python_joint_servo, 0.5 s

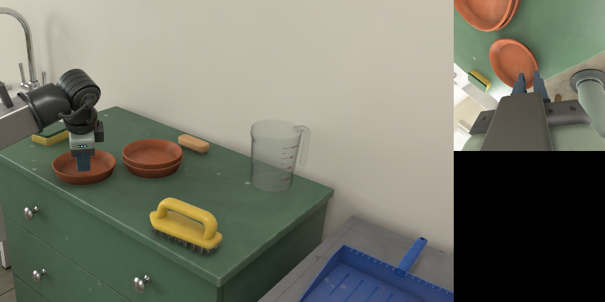R joints -32 106 124 164 22 -96 27, 675 494 64, -7 40 -91, 16 -90 -41, 19. Camera 847 -559 591, 13 89 -43, 99 -12 6
arm.servo_j([-0.565, 1.844, 0.124, 0.164, 0.388, -1.669, 0.465])
arm.gripper.move(0.019)

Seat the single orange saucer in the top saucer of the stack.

arm.servo_j([-0.557, 1.802, 0.121, 0.160, 0.388, -1.632, 0.442])
